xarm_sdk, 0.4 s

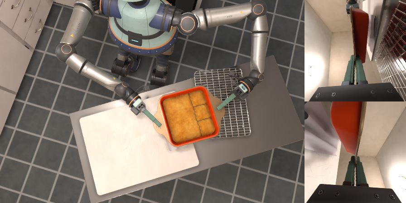R 521 232 121, 47 88 1, 0 -1 100, 3. L 376 468 123, 82 -57 0, 0 0 -100, 3. Camera 631 234 1251, -17 -5 -98, -28 96 0
right.set_servo_cartesian([521.4, 231.9, 121.1, 89.6, 0.0, 152.1])
right.set_gripper_position(35)
left.set_servo_cartesian([375.7, 468.1, 122.8, -89.9, -0.3, -124.6])
left.set_gripper_position(37)

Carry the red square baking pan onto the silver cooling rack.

right.set_servo_cartesian([456.0, 300.6, 118.7, 90.0, 0.3, 153.1])
right.set_gripper_position(3)
left.set_servo_cartesian([316.3, 539.1, 125.0, -88.2, -0.5, -124.3])
left.set_gripper_position(9)
